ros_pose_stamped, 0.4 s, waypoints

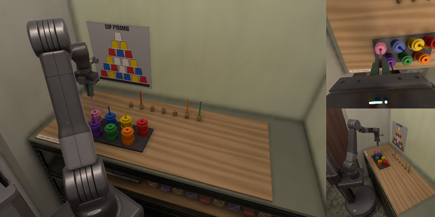R 416 411 212, 0 0 -100, 29 -96 0, 7. Base. Camera -145 -439 826, 65 47 -60, 58 -82 -1
pose: {position: {x: 0.4159, y: 0.4114, z: 0.2119}, orientation: {x: 0.989, y: 0.145, z: 0.002, w: 0.001}}
gripper: {position: 0.0071}
base: {forward: 0.0000, left: 0.0000, turn_left: 0.000}

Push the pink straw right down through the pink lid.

pose: {position: {x: 0.4167, y: 0.4115, z: 0.1840}, orientation: {x: 0.989, y: 0.145, z: 0.002, w: 0.001}}
